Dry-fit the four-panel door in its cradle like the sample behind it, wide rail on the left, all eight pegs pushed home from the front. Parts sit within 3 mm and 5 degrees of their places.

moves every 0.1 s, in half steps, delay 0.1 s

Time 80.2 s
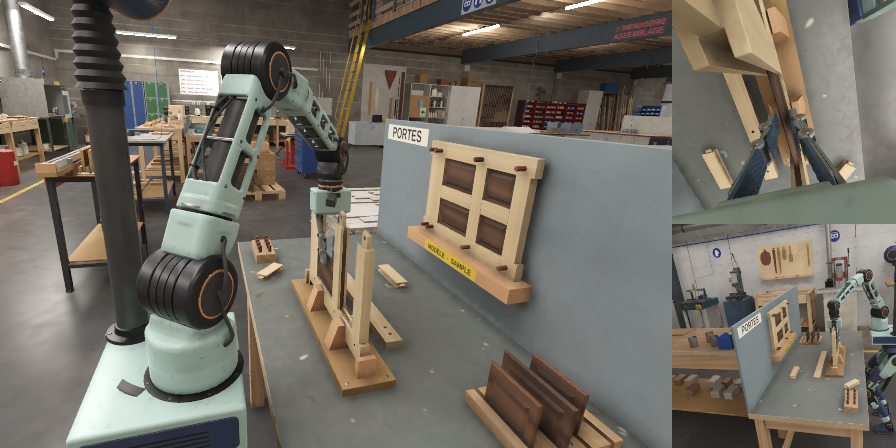C517 R499597489502600494405500469020e467487420

R500468498
R500438500
R500412500
R498402498
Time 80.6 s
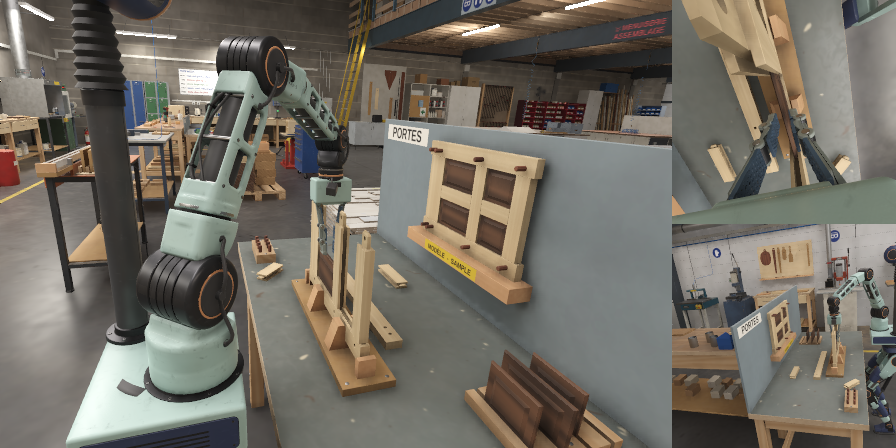C517 R499584489502600494405501469020e465484416

R498400498
R500398498498500500505
R500398498
R502404498500506500500
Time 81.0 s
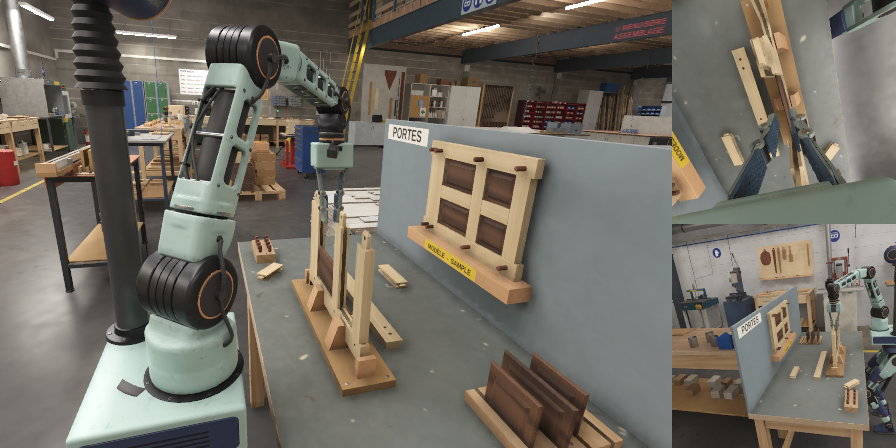C517 R499562489502600494405500469024e463482412

R515426490503526492500
R532456480506548481500
R549484470505558477500
R560504463505560477500
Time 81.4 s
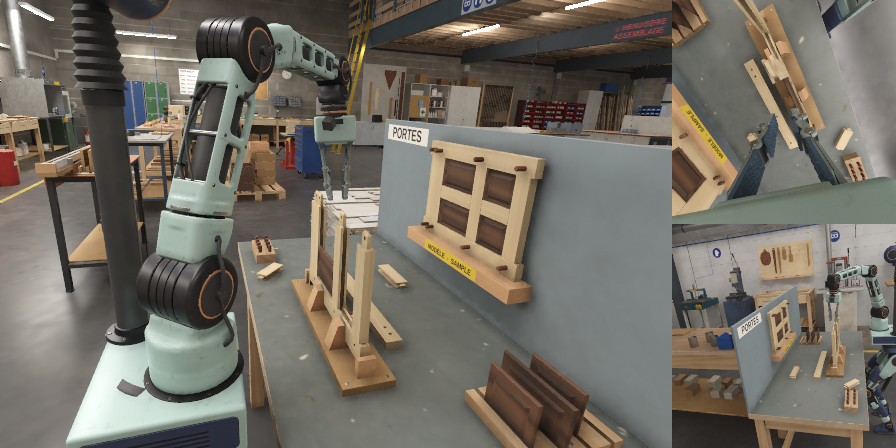C517 R506551485512599496401512499025e461480407

R570518458502562480500
R573522453500562480500
R579528449496562482500
R580530443496562484500e511510523
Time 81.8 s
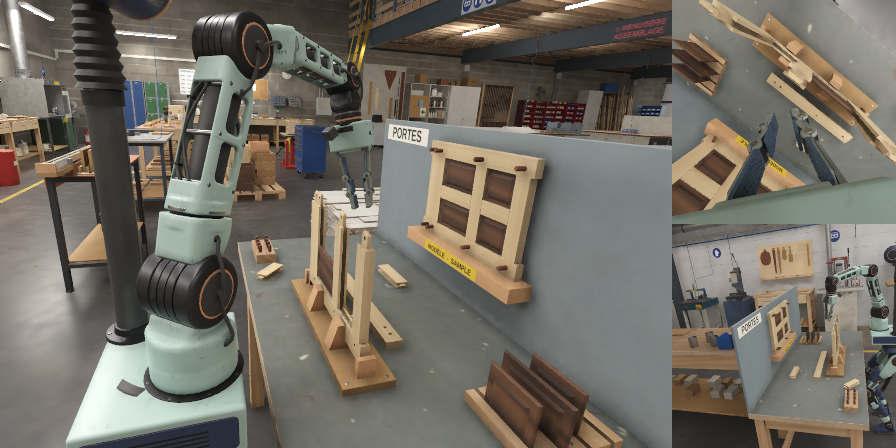C517 R522556475523597488414526543025e462480407

R584534438494564487500
R584534438495562489500
R587534436495564491500
R589536431495564494500
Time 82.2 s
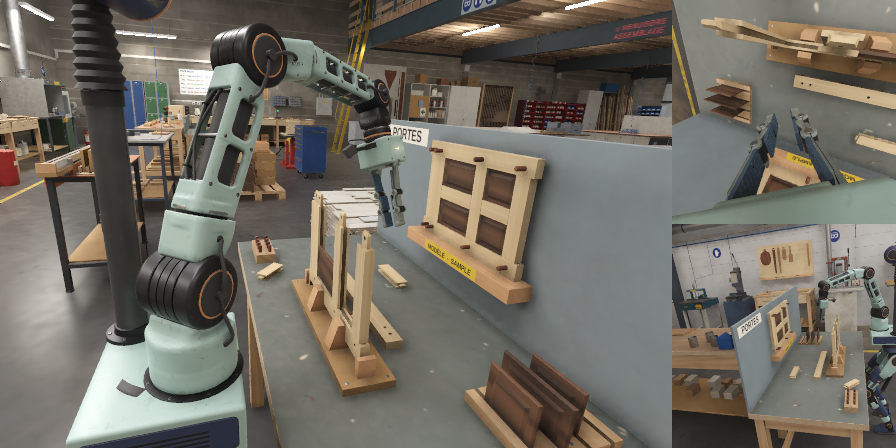C517 R541563462522594473446534577025e468484414

R588536428496564496500
R588536426498564498500
R588534426500562498500
R590534421500562500500
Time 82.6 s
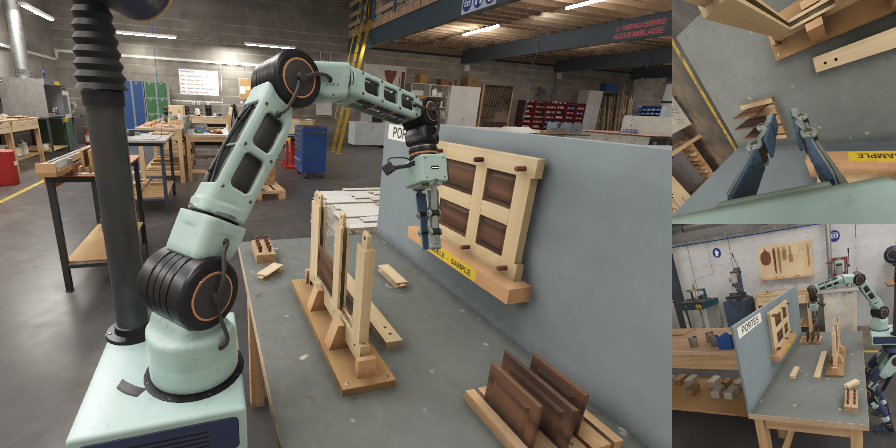C517 R560571446507593464489536592025e483494422

R586532422504562502500
R584534422508562499500
R583534418510560499500
R581534418512560499500
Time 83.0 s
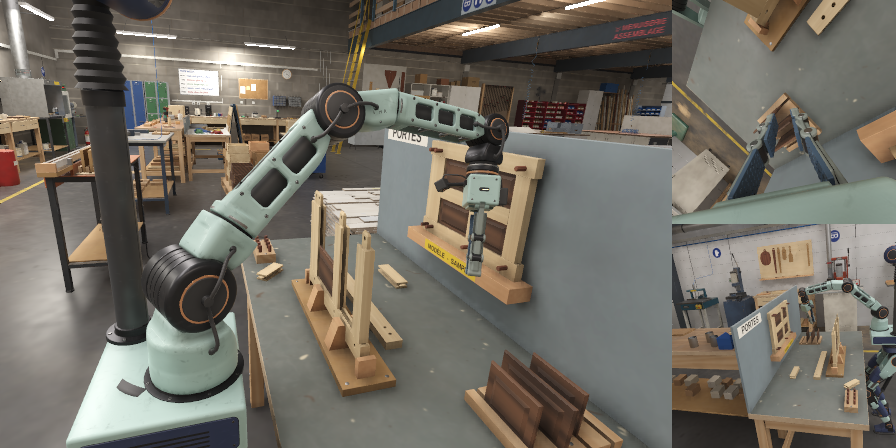C517 R579578429490595469532532589025e503507420

R581534416514560496500
R579536416515562492500
R575542419517560488500
R572546423519560486500
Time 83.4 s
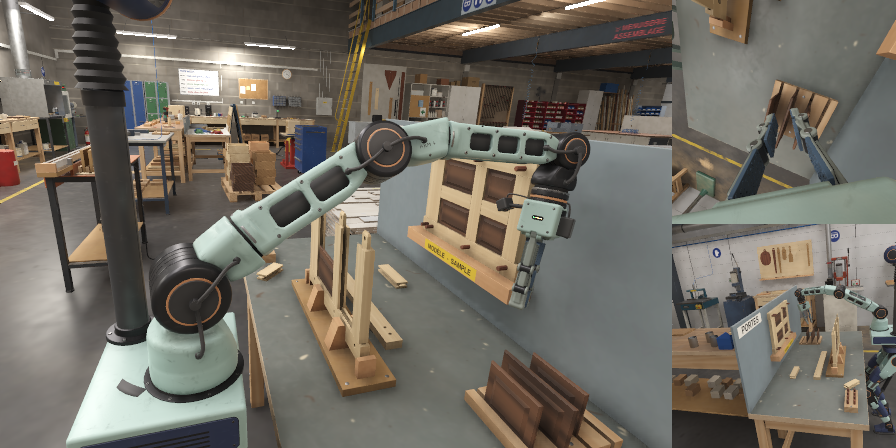C517 R597587411483598487571521567025e521520406

R561554433520556482500
R550560444518554480500
R530558464512542483500
R516548484508528485500
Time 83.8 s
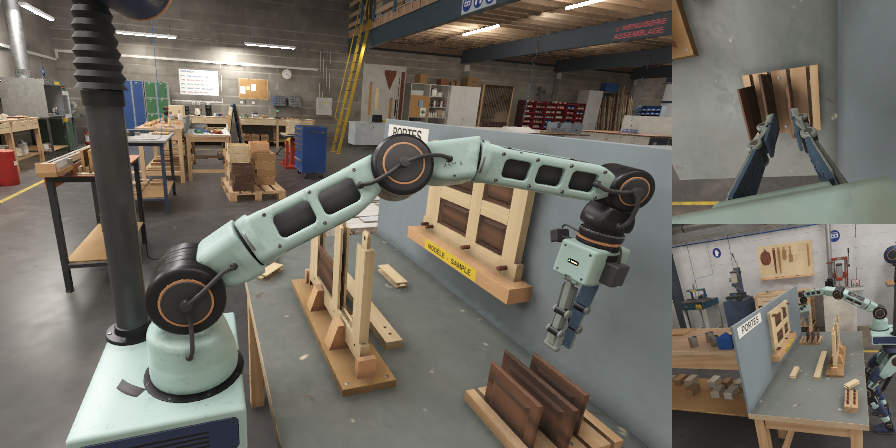C517 R608599398493600505593505536025e524521397

R506526499503514490500
R500508502
hold
hold
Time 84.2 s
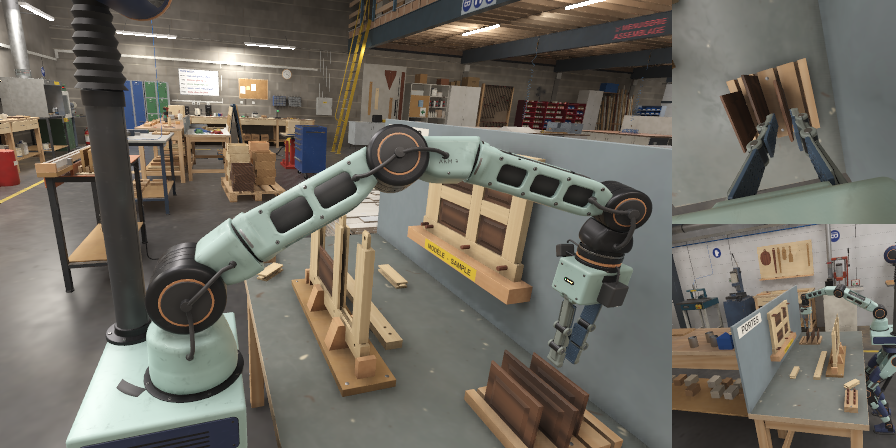C517 R608603398498600506595500530025e523518398

R499522506500498500500
R497546510
R497552508
R496542504
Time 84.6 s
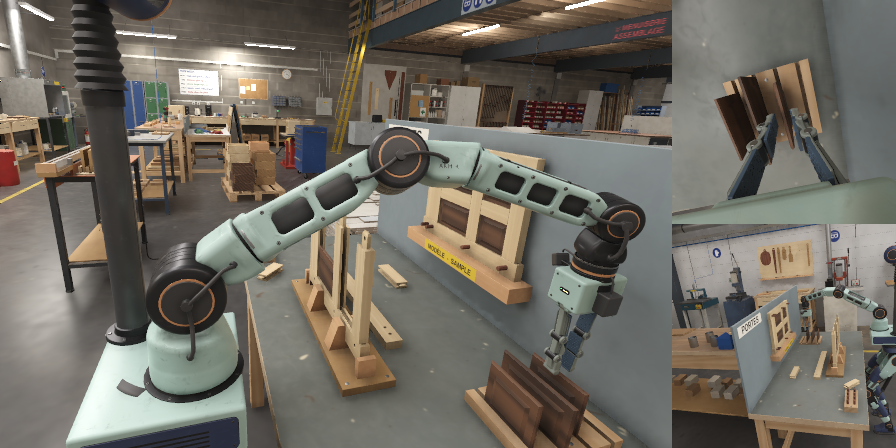C517 R608610399498600506595500531025e523520399

R498526502
hold
hold
R500498500500500498475
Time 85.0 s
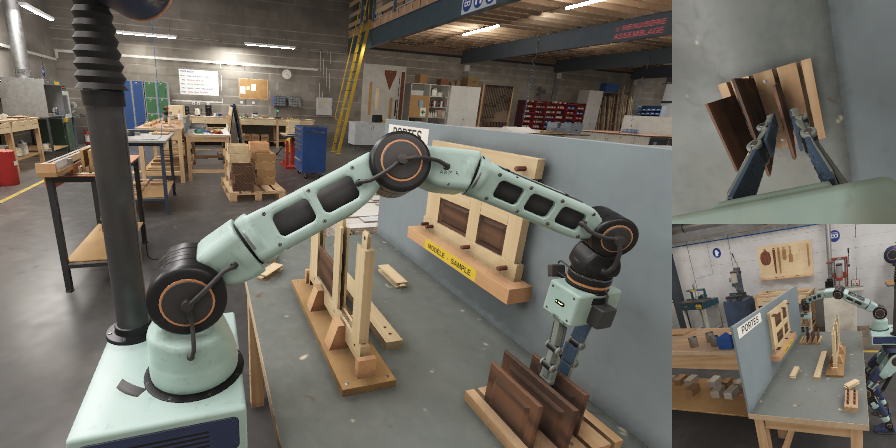C517 R608613400498600506595500531025e524521399

R500500500
hold
hold
hold
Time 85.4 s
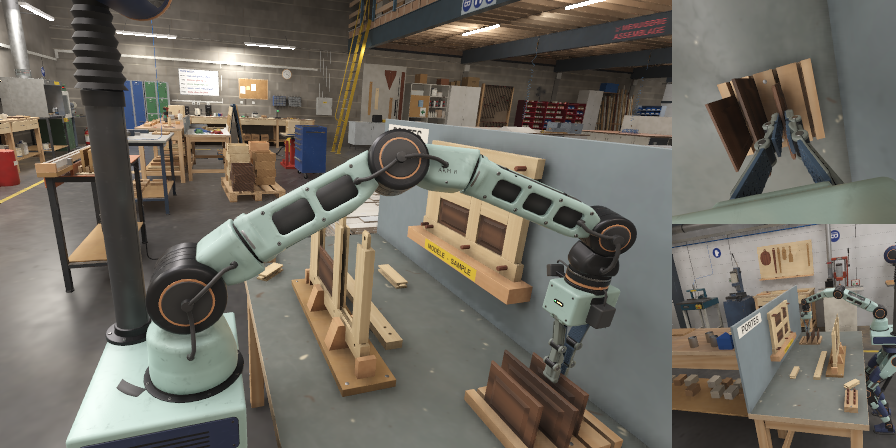C517 R608613400499600506595499531007e523520400

hold
R500498500
R500484500
R500468500
R500460500
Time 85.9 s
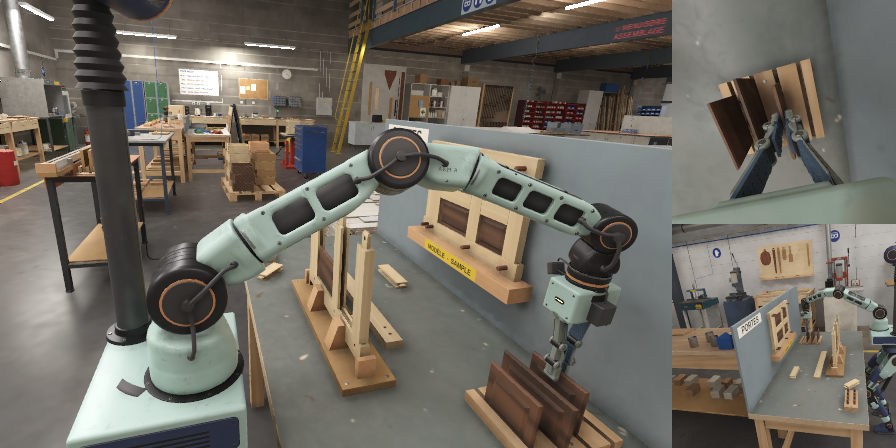C517 R608610400499600506595499531007e523519399

R500464498
R500480498
R500492500
hold
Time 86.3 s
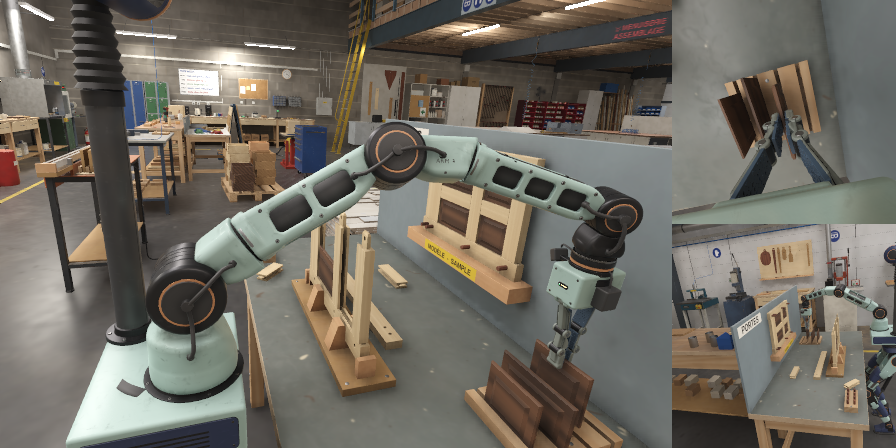C517 R608605400499600506595499531007e522517399

hold
R501472494504500500500
R504444481508500499500
R505424459514500496500
R503418441522500496500
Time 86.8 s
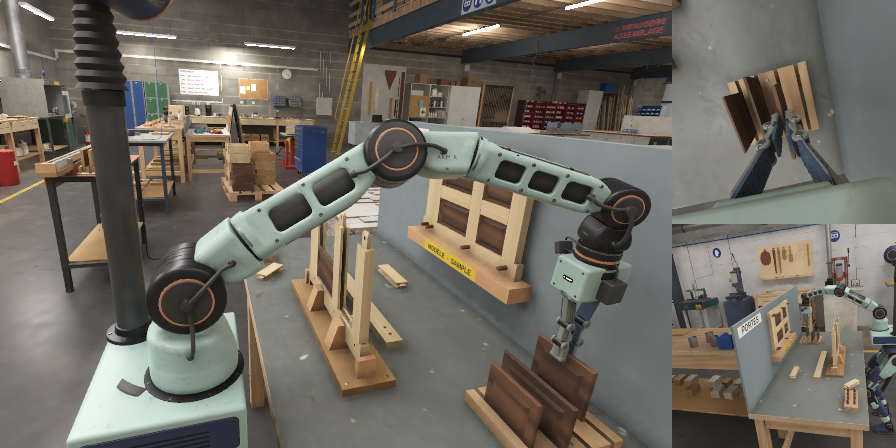C517 R608597397499599510595497531007e521514394

R494416430524500495500
R484416429520500496500
R468418435514500496500
R461424444510500499500
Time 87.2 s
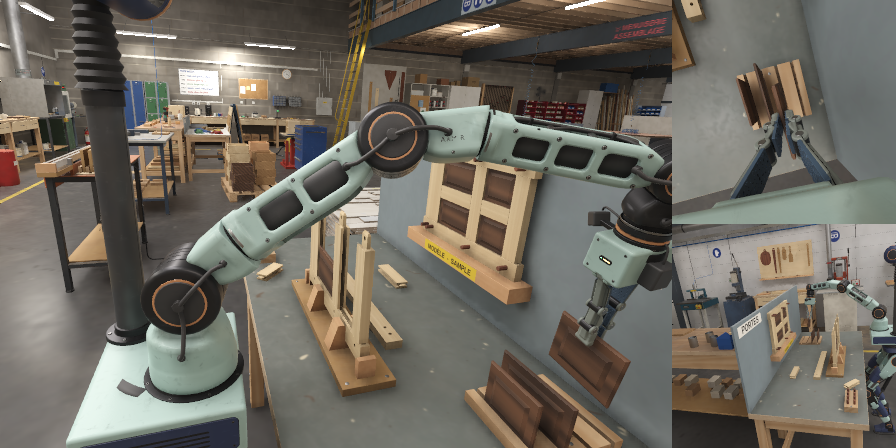C517 R607579382503597526595489530007e517507380

R463438456506500499500
R471458471e481478494
R483478488
hold
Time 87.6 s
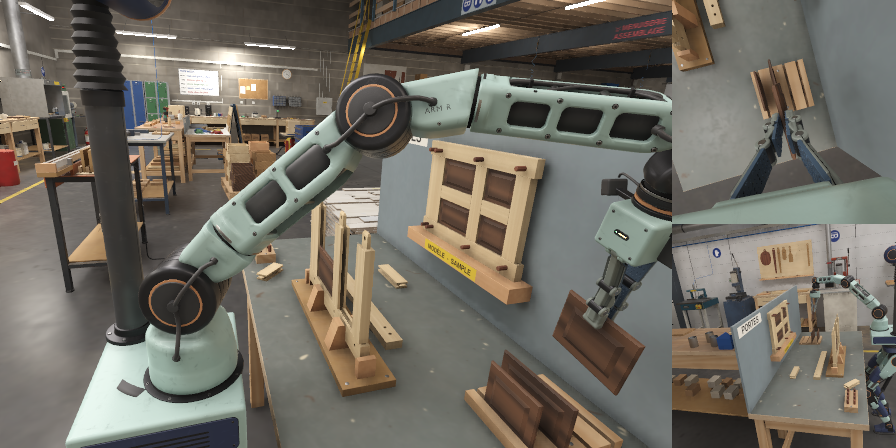C517 R600567374504595529595487529007e512502378

hold
hold
hold
B499502500
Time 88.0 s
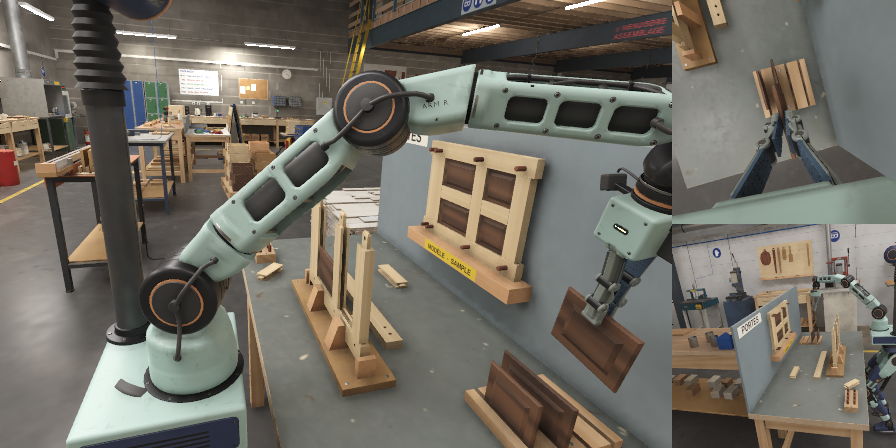C517 R599567374503596529595488529007e512502378

B499505500
B499508500
B499511500
B498514500
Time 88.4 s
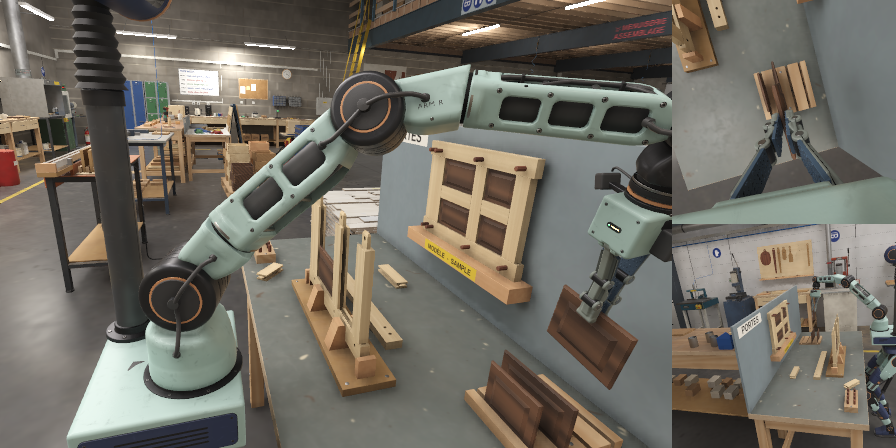C517 R598567376503596529595488529007e511502381

B498517500
B498520500
B498523500
B497526500
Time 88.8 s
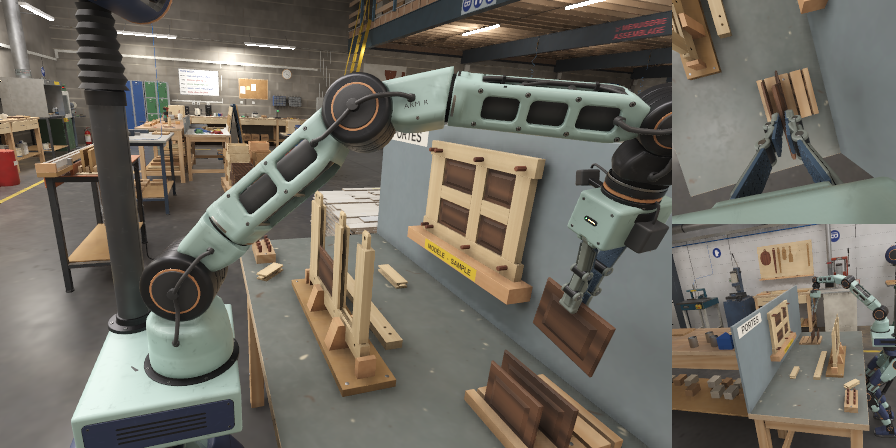C517 R595567384503596529595488529007e507502389

B496528500
B496530500
B496532500
B497533500
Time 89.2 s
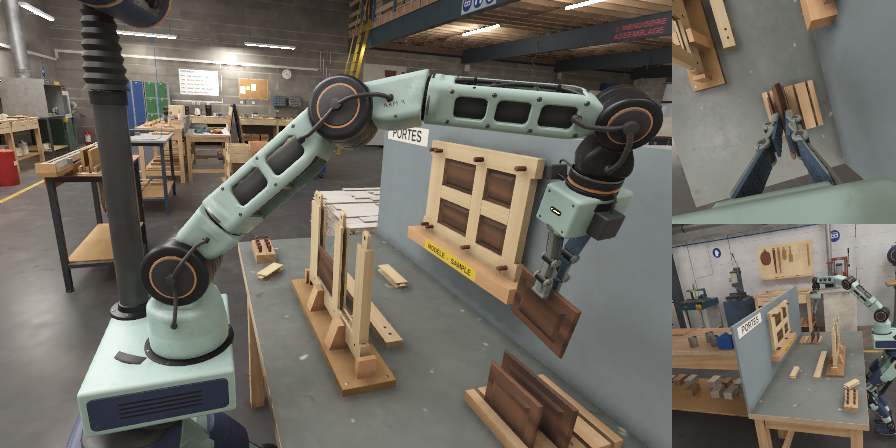C517 R589567396503596529595488529007e502502400

B496535500
B496537499
B496538499
B496538500
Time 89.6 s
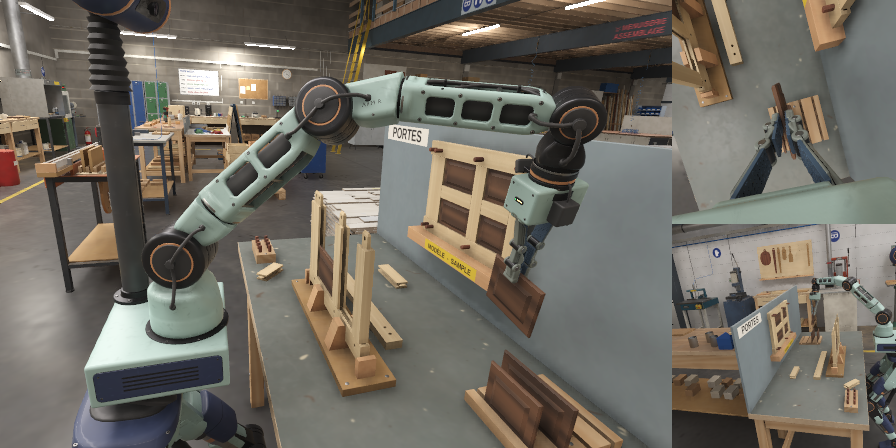C517 R583567411503596529595488529007e495502415

B495538500
B495539500
B495539500
B496539500
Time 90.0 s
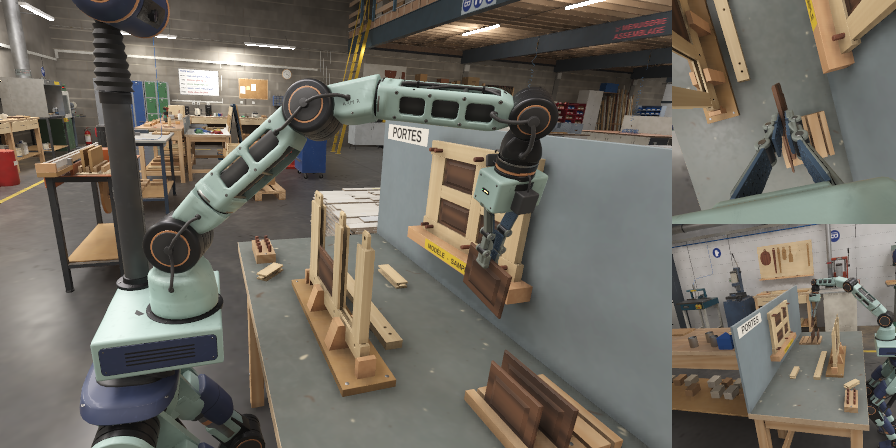C517 R576567426503596529595488529007e488502431

B496538500
B496537500
B496536500
R500500498 B496535500
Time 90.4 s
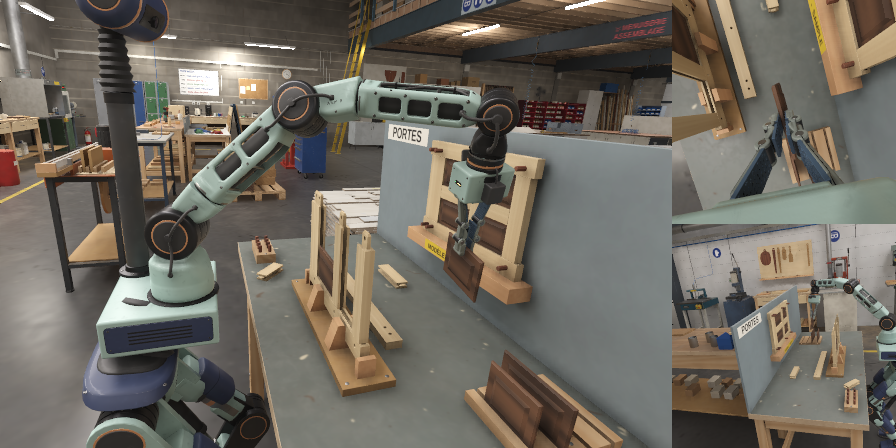C517 R569567441503596529595488529007e482502446

B496533500
B496531500
B497529500
B497527500
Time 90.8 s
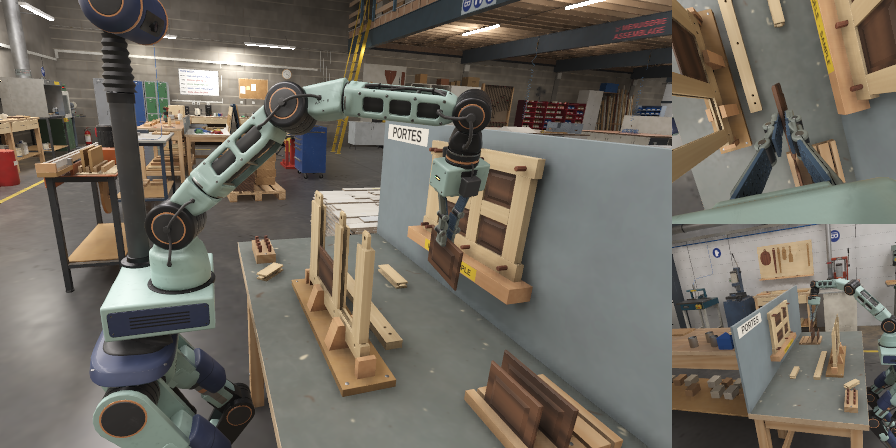C517 R563567454503596529595488529007e476502458

B497524500
B497522500
B498519500
B498516500
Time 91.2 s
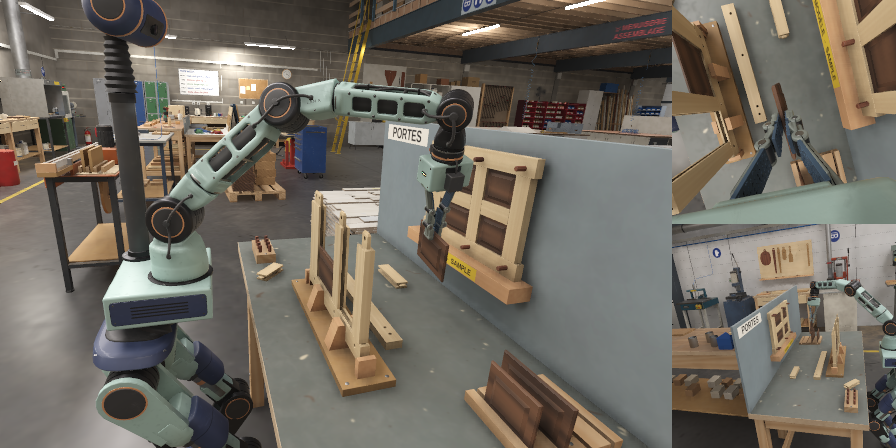C517 R559567463503596529595488529007e472502467

B499512500
B499509500
B499507499
hold
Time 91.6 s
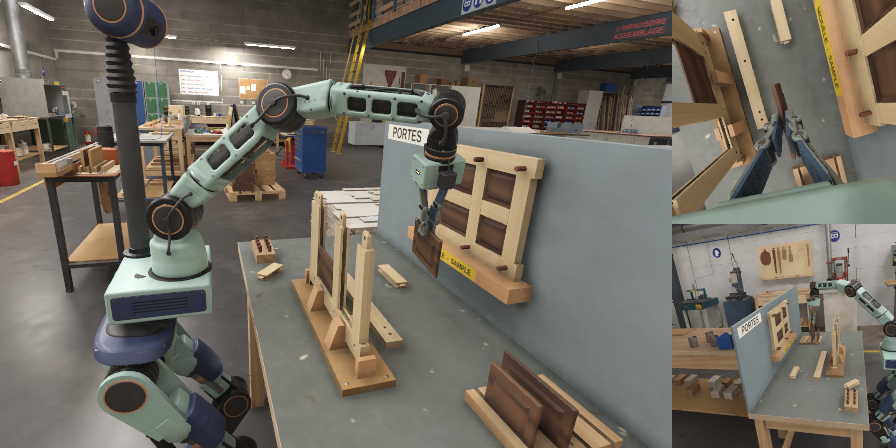C517 R557567467503596529595488529007e470502471

hold
hold
hold
hold
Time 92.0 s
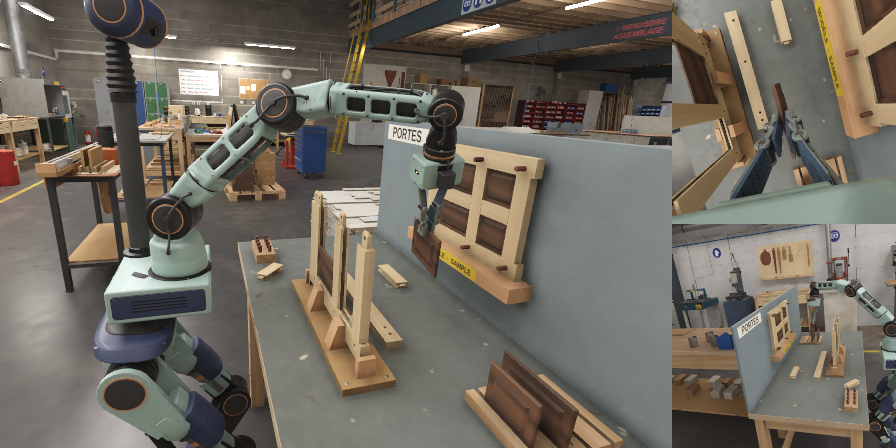C517 R557567467503596529595488529007e470502471

R483480490
R465458480
R444436472498500500500
R432428470496500502500
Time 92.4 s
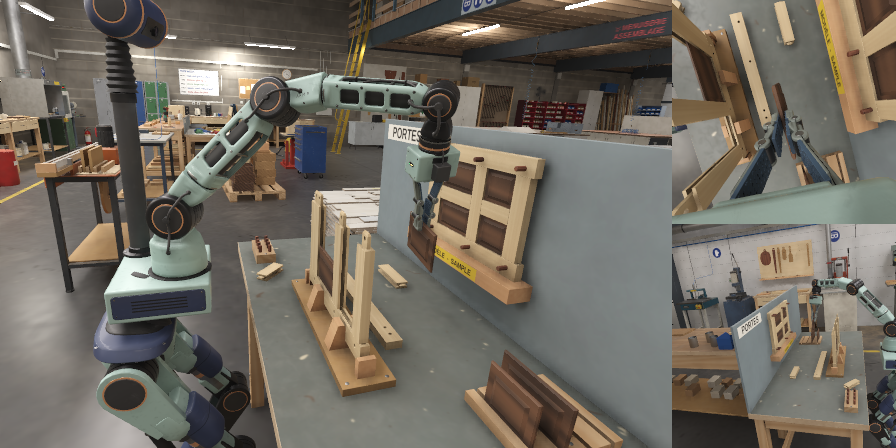C517 R550559463504596529595488529007e464496471

R424426470492500503500
R420426471490500503500
R418426473491500505500
R416430473489500505500
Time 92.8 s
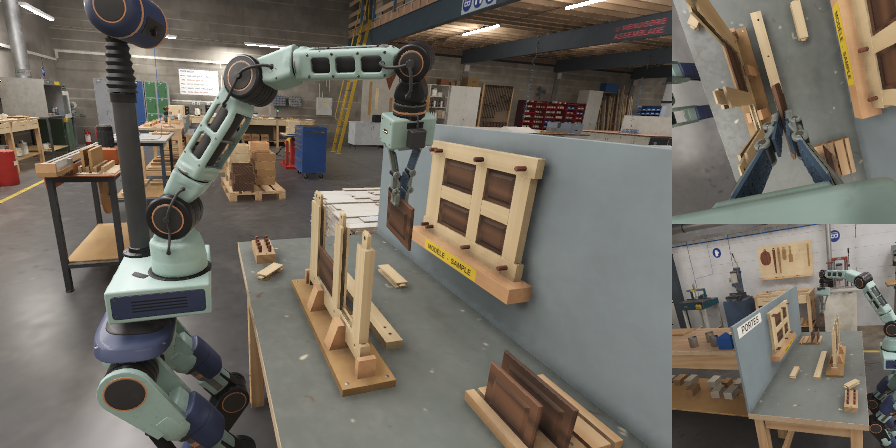C517 R534543456502597523595491529007e450487471

R414434474485498506500
R415440478483498506500
R428460482483500506500
R444482488485500506500
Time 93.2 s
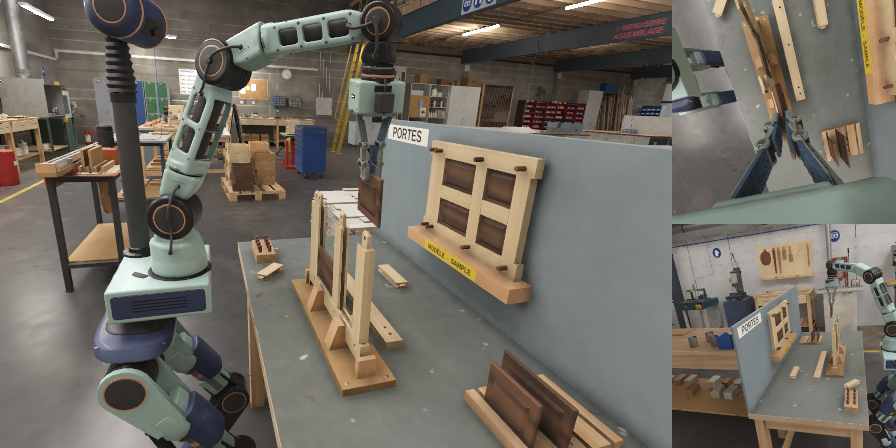C517 R516531451500599511595497531007e435480473

R471494493491500505500
hold
hold
hold
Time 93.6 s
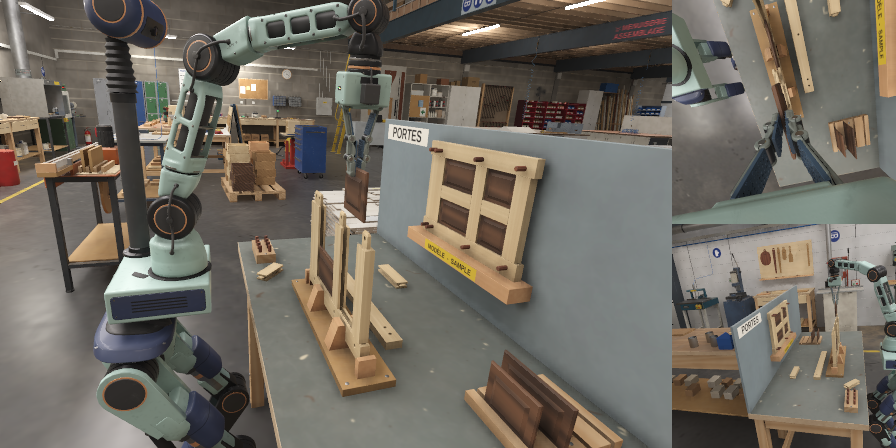C517 R513530450497600507595500531007e432479473

R500516500
R502534498
R502542498
R502542500
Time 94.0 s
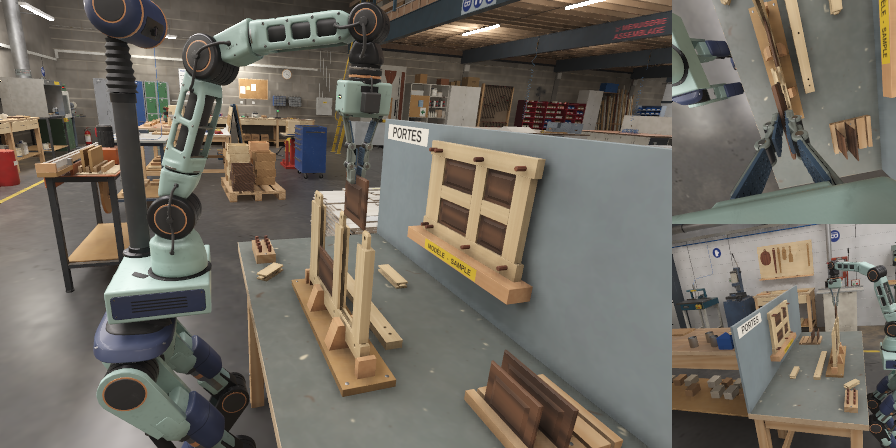C517 R513536450497600507595500531007e432479473

R500540500
R500536500
R500522500
hold
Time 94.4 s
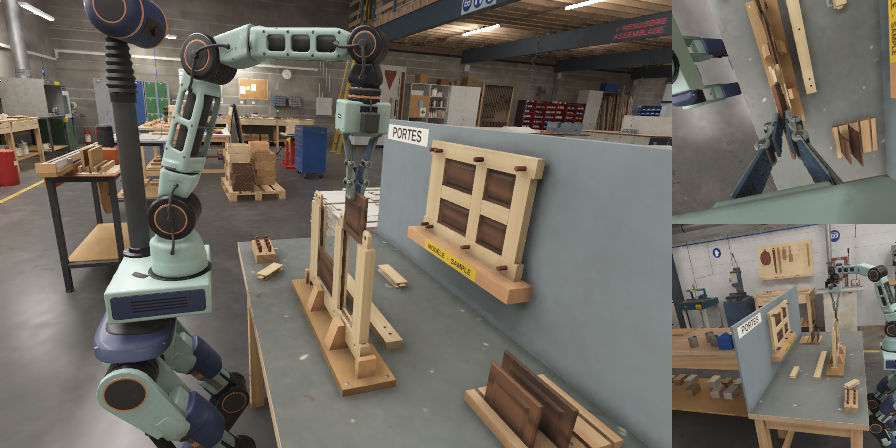C517 R513544450497600507595500531007e431478473

hold
hold
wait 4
R500532500
R500566500
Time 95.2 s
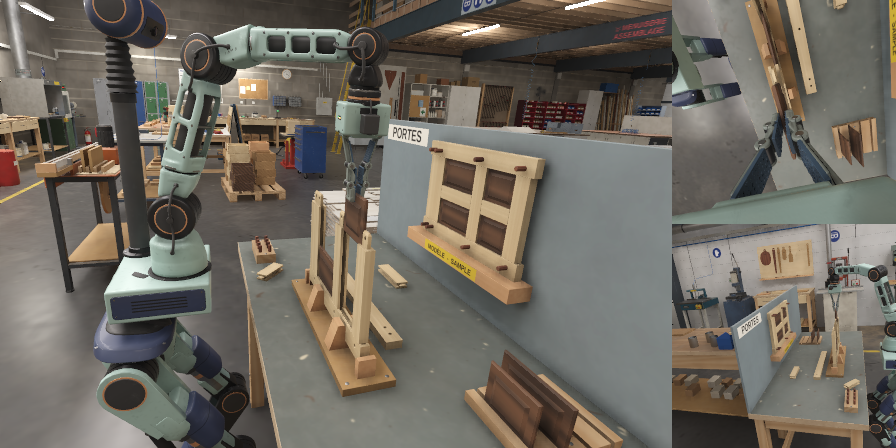C517 R513544450498600507595500531007e431478473

R500590500
R500596500
R500600500
R500600500
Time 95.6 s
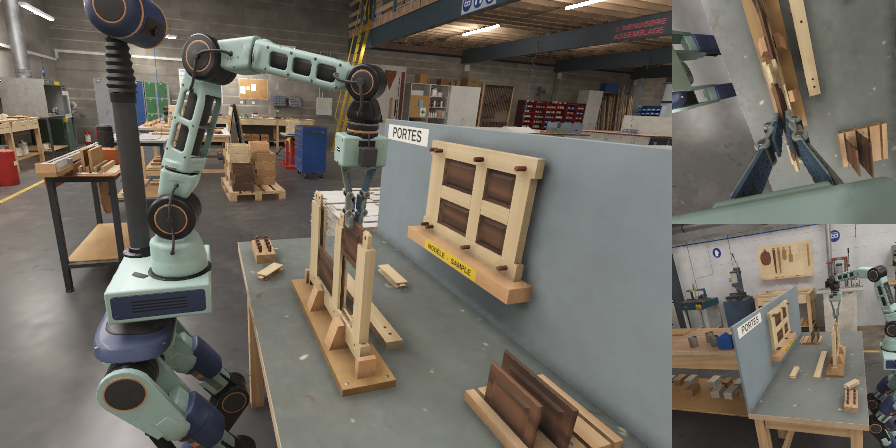C517 R513564450497600507595501531007e433479474

R500600500
R500598500
R500586500
R500572500498500498500
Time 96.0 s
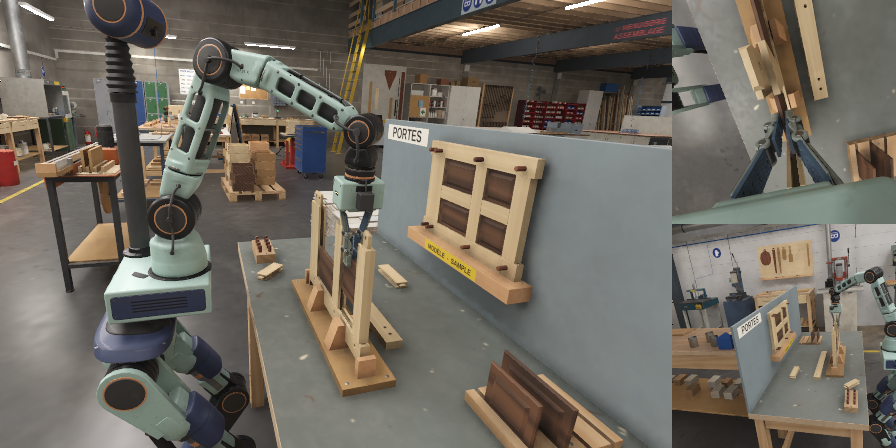C517 R513586450497600507595501531007e439481474

R500552500
R500532500
R500516500
hold
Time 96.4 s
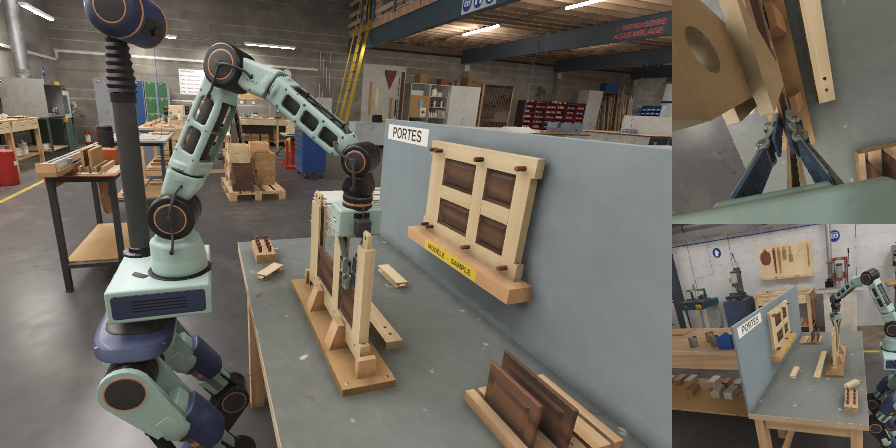C517 R512596450498600506595500531007e443483474

hold
R500502500500500500513
hold
hold
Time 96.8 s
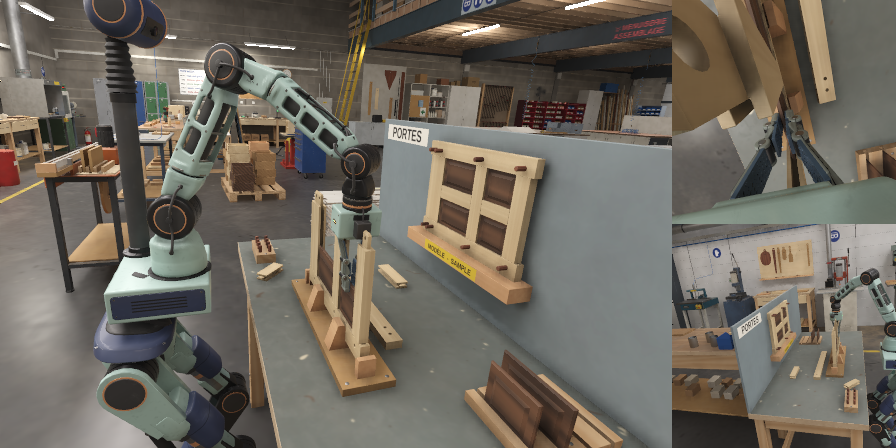C517 R512597450498600506595500531014e443483474

hold
hold
hold
R500484500
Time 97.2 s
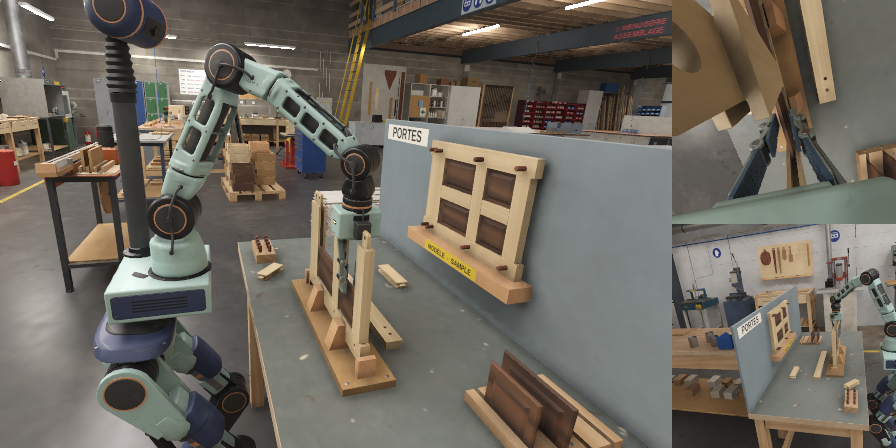C517 R512597450498600506595500531020e443483474

R500454500
R500426500
R498410500
R498404500
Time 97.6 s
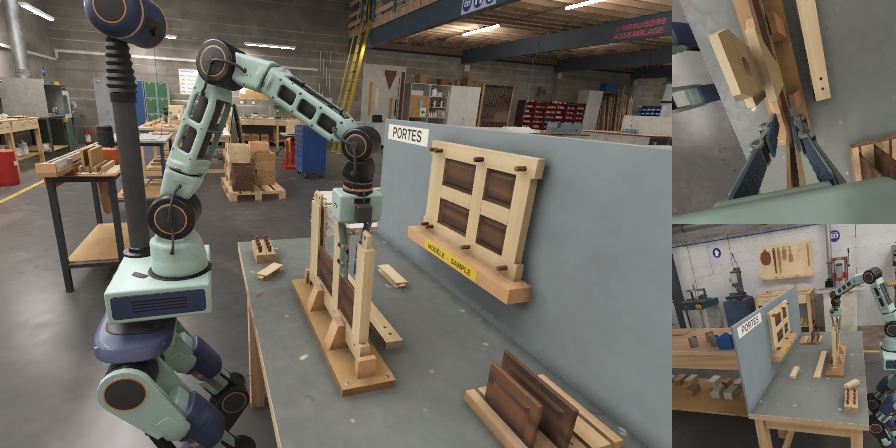C517 R512582450498600506595500531020e436480474

R498402498
R498402498
R500400500
R518420516500500502536
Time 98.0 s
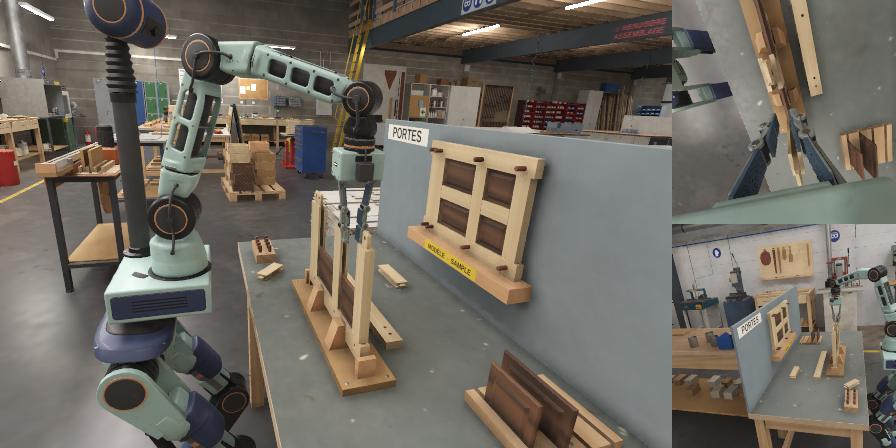C517 R512561449498600506595500531020e430478473

R549452541498498500500
R574490566494498499500
R582518581492498499500
R574534586494498497500
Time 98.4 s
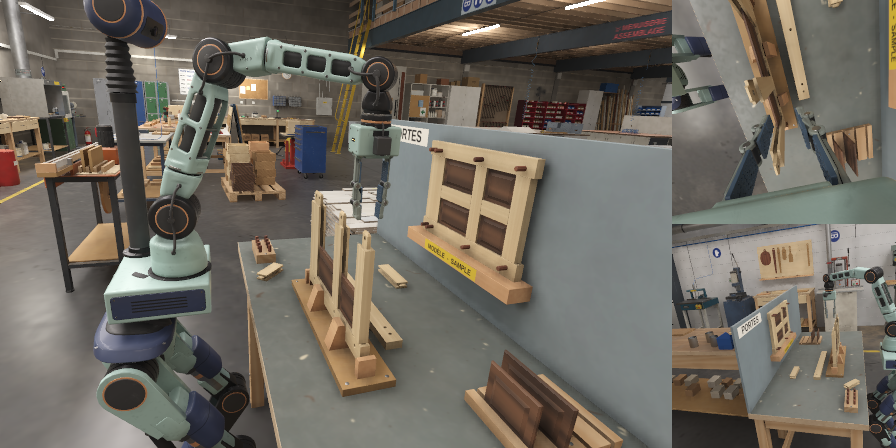C517 R525556462499600502595501532054e439482478

R566542587496498496500
R559548590496498496500
R553554597496498496500
R545554597496500496500
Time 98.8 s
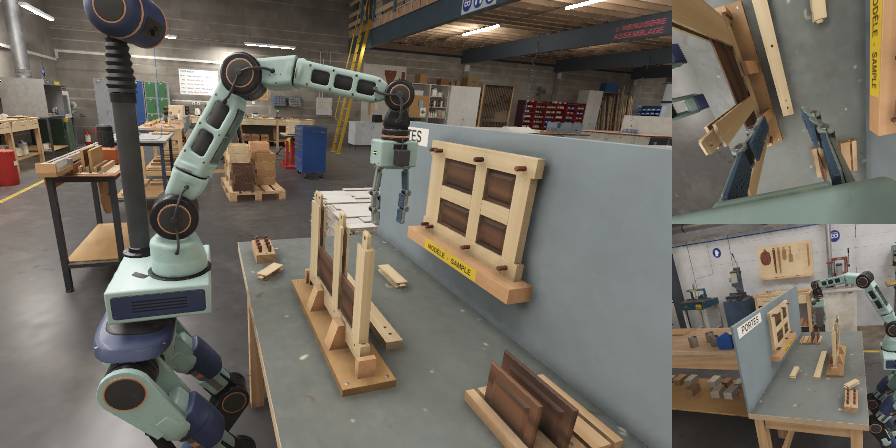C517 R538566482500600498594500533056e450487486

R539554598e534532550
R533556599498500498500e532534551
R529556599
R525558600
